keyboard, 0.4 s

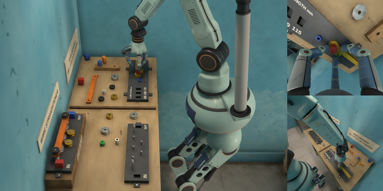R -26 1055 1696, -2 100 2, -19 -2 98, 38, tips 0 -27 147, 24 13 146, -24 13 147. Base. Camera 1132, 0 59 81, 100 -1 0

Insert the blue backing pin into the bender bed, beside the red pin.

> a94 r7 w42 e1 index 0 0 1
